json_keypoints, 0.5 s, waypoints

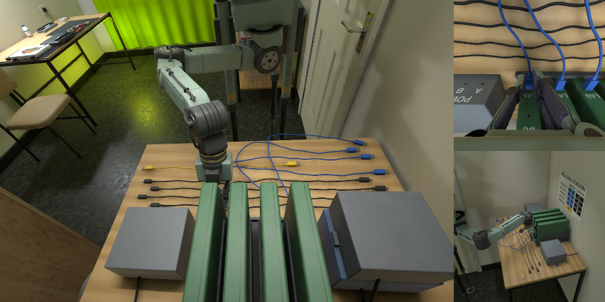R 759 -204 68, 25 -3 -97, 12 99 0, 14. Camera 1054 -142 592, -67 -5 -74, 5 99 -11
{"arm": {"points": [729.3, -200.2, 184.0, 757.4, -220.7, 67.9, 761.4, -187.2, 67.9]}}

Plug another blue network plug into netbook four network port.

{"arm": {"points": [736.4, -201.2, 182.8, 766.2, -215.0, 67.0, 768.6, -195.1, 67.0]}}
